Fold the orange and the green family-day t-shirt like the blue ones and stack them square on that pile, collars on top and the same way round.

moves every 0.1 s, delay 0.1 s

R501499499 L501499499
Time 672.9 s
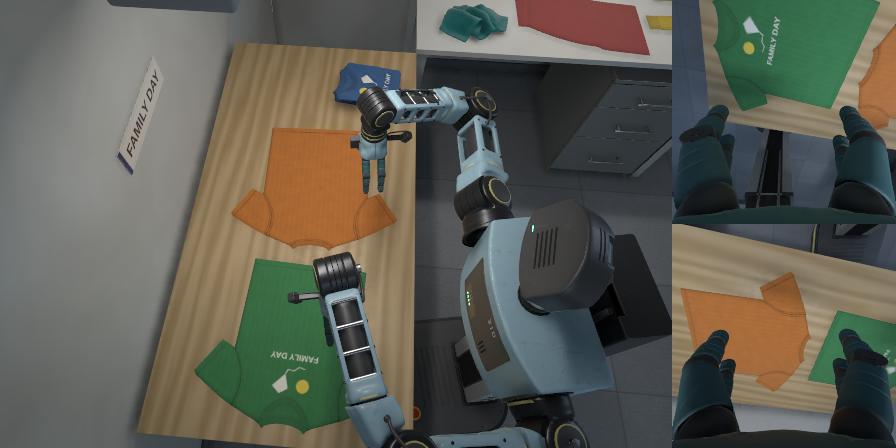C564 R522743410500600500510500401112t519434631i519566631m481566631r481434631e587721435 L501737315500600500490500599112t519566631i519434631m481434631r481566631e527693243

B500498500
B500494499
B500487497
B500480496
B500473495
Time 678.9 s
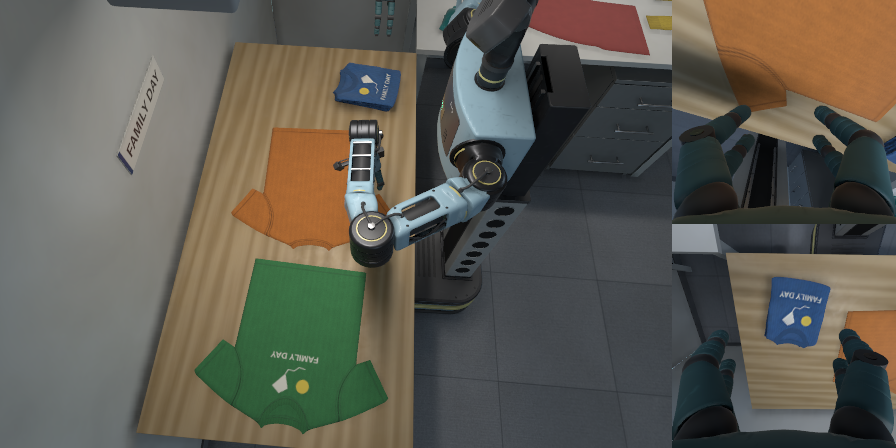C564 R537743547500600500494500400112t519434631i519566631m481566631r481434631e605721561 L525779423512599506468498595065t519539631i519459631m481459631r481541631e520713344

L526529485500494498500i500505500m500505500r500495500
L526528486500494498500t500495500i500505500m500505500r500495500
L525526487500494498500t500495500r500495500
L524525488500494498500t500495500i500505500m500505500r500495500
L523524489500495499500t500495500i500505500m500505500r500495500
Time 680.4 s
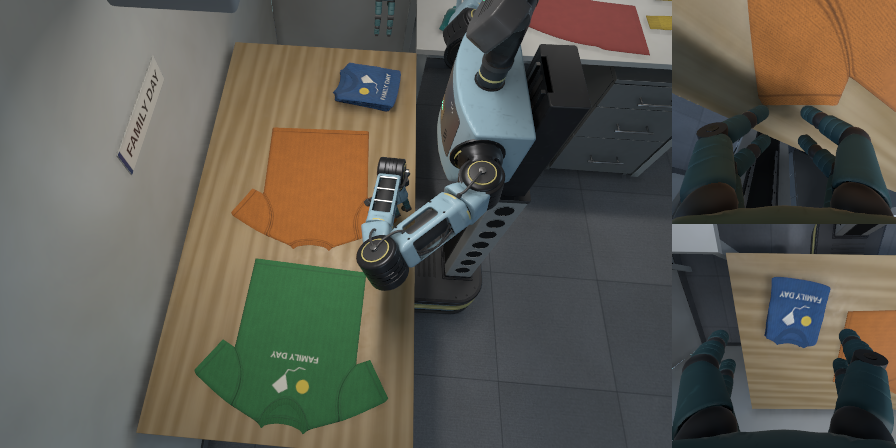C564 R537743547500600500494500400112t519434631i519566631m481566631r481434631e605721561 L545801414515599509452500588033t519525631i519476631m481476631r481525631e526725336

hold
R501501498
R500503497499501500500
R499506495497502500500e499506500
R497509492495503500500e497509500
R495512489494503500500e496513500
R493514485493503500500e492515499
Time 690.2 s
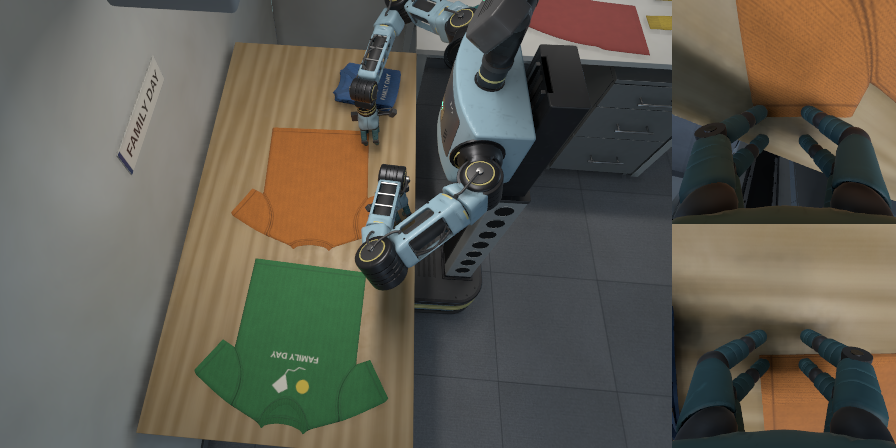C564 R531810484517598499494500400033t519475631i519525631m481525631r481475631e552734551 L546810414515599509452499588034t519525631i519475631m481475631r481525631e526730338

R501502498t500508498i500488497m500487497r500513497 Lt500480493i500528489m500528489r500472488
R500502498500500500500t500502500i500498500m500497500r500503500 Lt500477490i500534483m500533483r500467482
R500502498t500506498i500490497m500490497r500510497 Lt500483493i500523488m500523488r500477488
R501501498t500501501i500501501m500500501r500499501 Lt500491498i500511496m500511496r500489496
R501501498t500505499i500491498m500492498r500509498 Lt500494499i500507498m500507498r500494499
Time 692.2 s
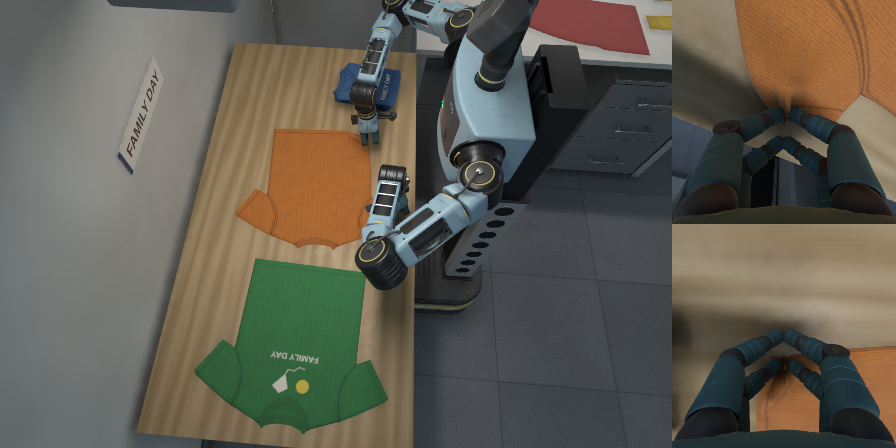C564 R530811481517599500494501400000t519493631i519506631m481511630r481489630e550735549 L546811414515599509452499588000t519510629i519494628m481495627r481504627e526731339

Rt500506499i500494499
Rt500510495i500487493m500491497r500510496
Rt500519489i500473483m500477489r500523488
Rt500526482i500462470m500466478r500534477
Rt500526482i500462470
Rt500525483r500532478
R500499500 L499496499500502499500e498494501
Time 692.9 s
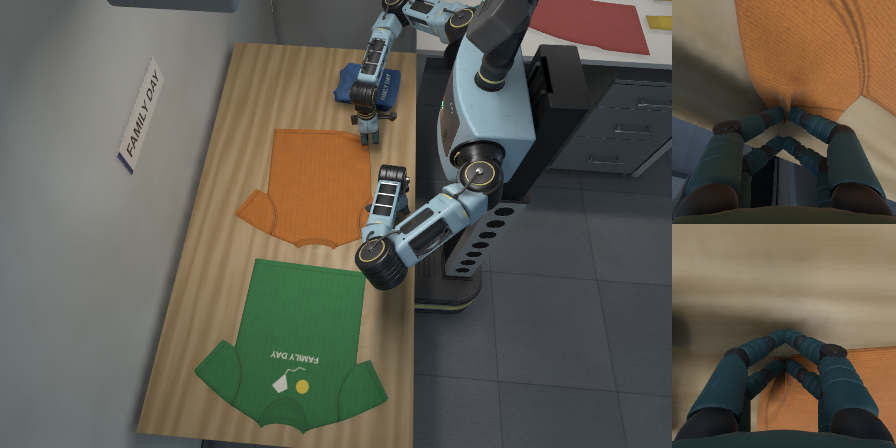C564 R531811481517599499494500400000t519497631i519506632m481508629r481492629e550735549 L546811414515599509452499588000t519510629i519494628m481495627r481504627e526731339

R498495500500500498500 L496488499500504498500e497488499
R496491500500499497500 L493480499501507498500
R495487500500499496500 L490475499501508497500
R495486500 L488474499501509497500
R494486500500500496500 L486474499501509497500
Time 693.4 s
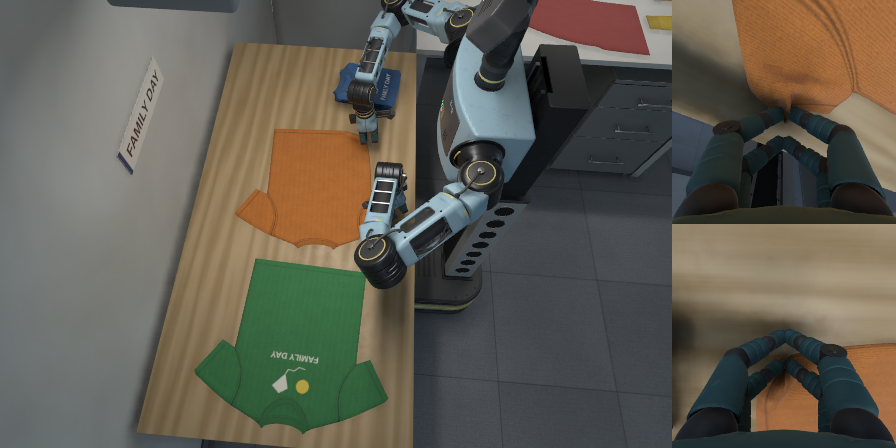C564 R529809481520598499495500400000t519497631i519506632m481508629r481492629e549734548 L544806414517598508457500590000t519510629i519494628m481495627r481504627e525727338

R492487500 L484475500501509497500
R491487501500500496500 L482475500501509497500
R491488501499500496500 L481476499501510497500
R491488501499500496500 L480477500501510497500
R490489500500500497500 L479479499501510497500
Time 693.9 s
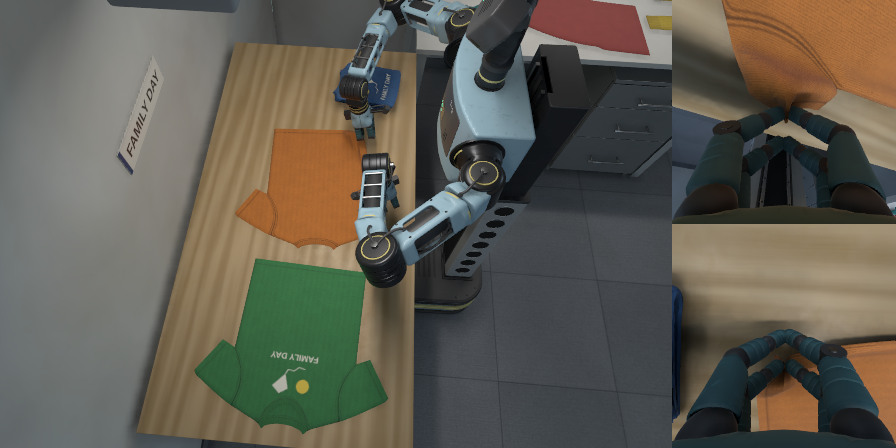C564 R526804481525597499495500400000t519497631i519506632m481508629r481492629e548733548 L538796414522597507469500595000t519510629i519494628m481495627r481504627e525721336

R490490500500500497500 L478480500501509497500
R489490500500500497500 L476481500501509497500
R489491501500500496500 L475483500501509497500
R488491501500500496500 L474484500501509497500
R488492501500499496500 L473486500501509497500
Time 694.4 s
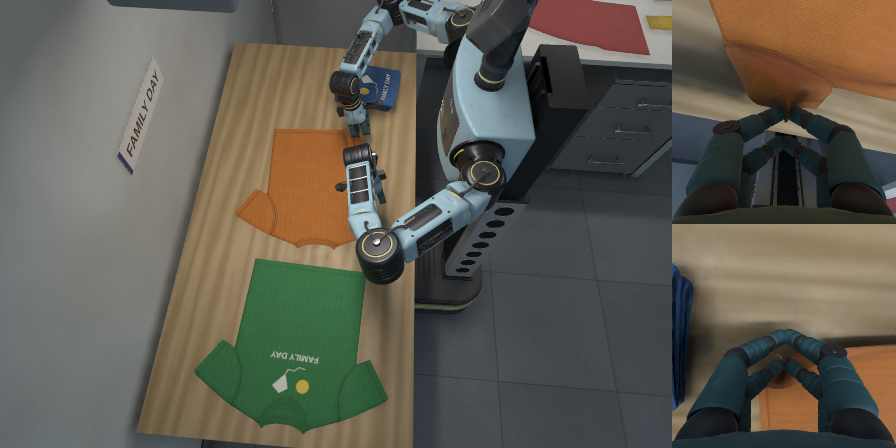C564 R522799482529596499495500400000t519497631i519506632m481508629r481492629e545732546 L529788413527596505482500598000t519510629i519494628m481495627r481504627e524717337

R487493501500499497500 L473487500500509497500
R487494501500500497500 L472489499500509497500
R487495501500500497500 L472491500500510497500e491496514
R487496501500500497500 L471493500500510497500e491495514
R487497501500500497500 L471496500500510497500
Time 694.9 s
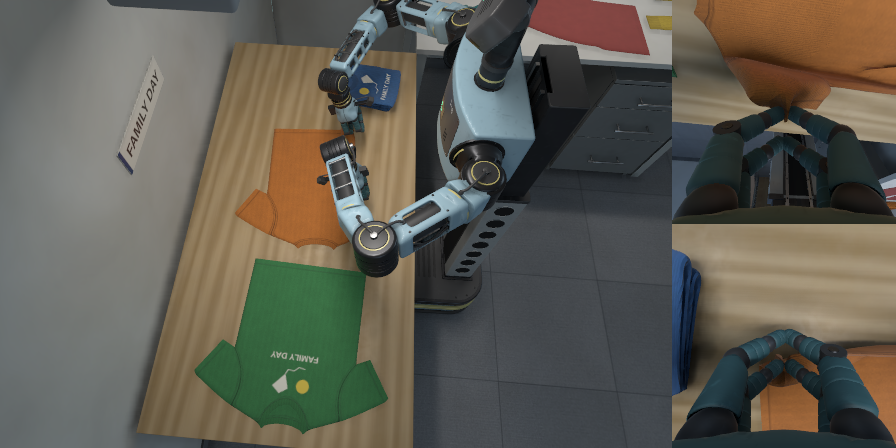C564 R517797482534594499496500400000t519497631i519506632m481508629r481492629e542731544 L517783413532595502494500600000t519509629i519494628m481495627r481504627e522715341

R487497501500500496500e490497491 L471497500500509498500
R489498500 L476499500500507498500
hold
hold
hold
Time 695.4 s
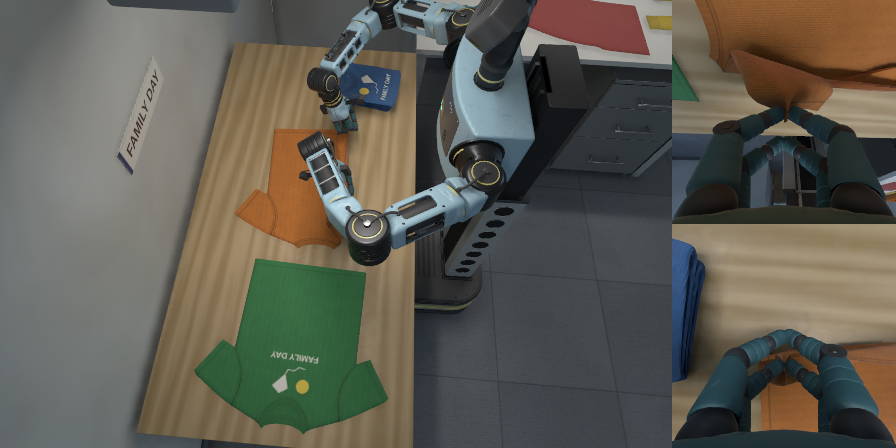C564 R512796482538592499496500400000t519497631i519506632m481508629r481492629e539730541 L507782413536593498505500600000t519509629i519494628m481495627r481504627e519714346

hold
hold
L500500500
hold
hold
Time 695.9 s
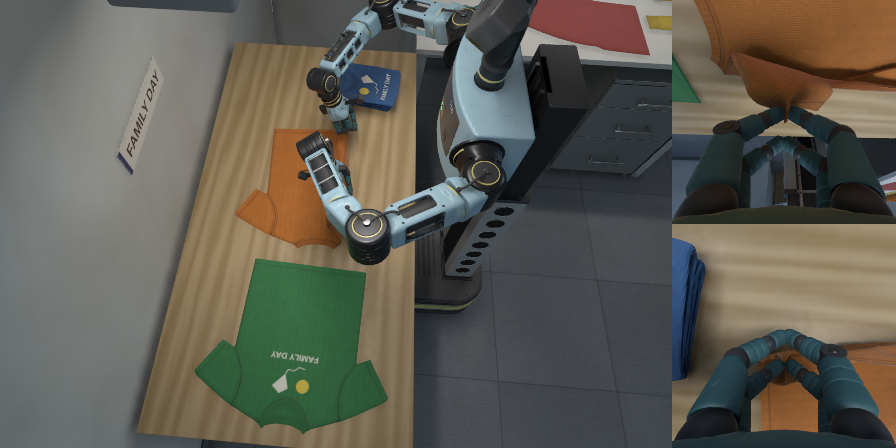C564 R512796482538592499496500400000t519497631i519506632m481508629r481492629e539730541 L506782413536593498506500600000t519509629i519494628m481495627r481504627e518714347

R498500501500500498500 L497500500500502499500
R496500501500500495500 L492500499500504498500
R493500502500500493500 L486501499500507497500
R491500502500500491500 L482503499500508497500
R490501502500500490500 L480505500499509497500
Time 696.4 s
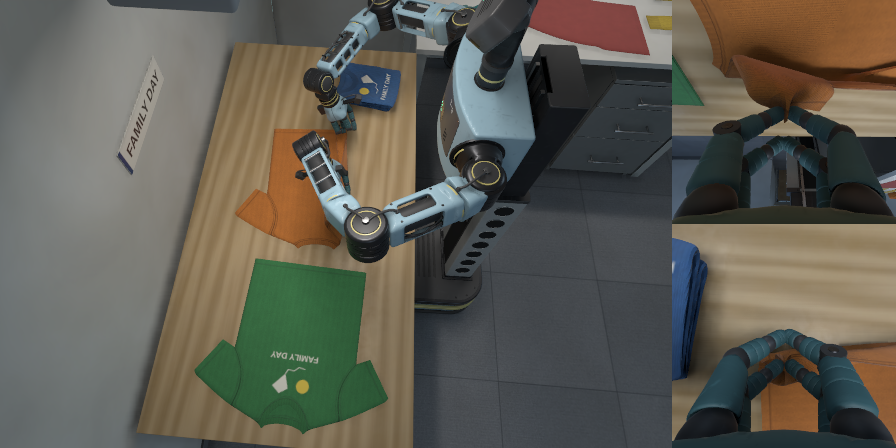C564 R510796483542591499496500400000t519497631i519506632m481508629r481492629e538731539 L504782413538593497509500600000t519509629i519494628m481495627r481504627e518715348

R489501502499500489500 L479506500499509496500
R489501502499500489500 L478508500499510496500
R489501501499500488500 L477509500499511495500
R489501501500500488500 L477511500499510496500
R488502501500499488500 L477512499499509496500
